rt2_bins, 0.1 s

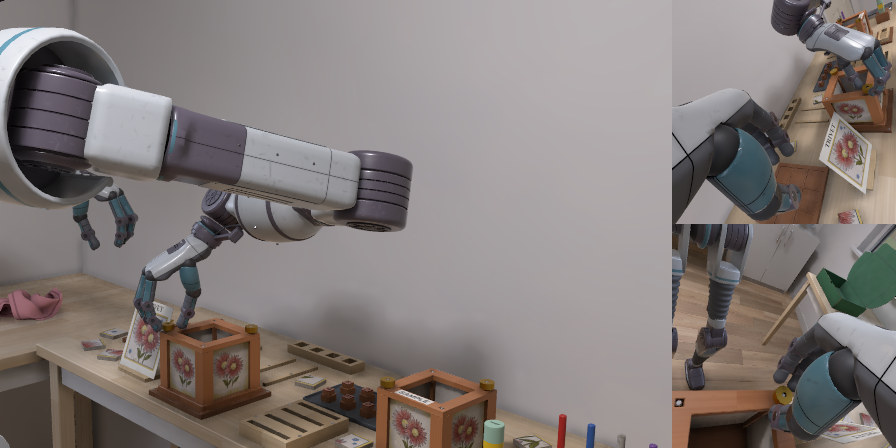R 459 -10 154, -1 2 -100, -71 70 2, 27, tips 21 34 153, 33 82 154, 9 82 154. L 569 255 265, 7 -15 -99, -41 89 -17, 36, tips 22 -30 153, 34 -87 155, 9 -86 154. Base. Camera -804 -1088 652, 86 48 -18, 49 -87 2

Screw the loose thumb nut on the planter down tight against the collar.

0 128 128 128 128 128 170 197 128 128 128 128 128 128 128 128 128 128 128 128 128 128 128 177 128 128 128 128 128 128 128 128 128 128 128 128
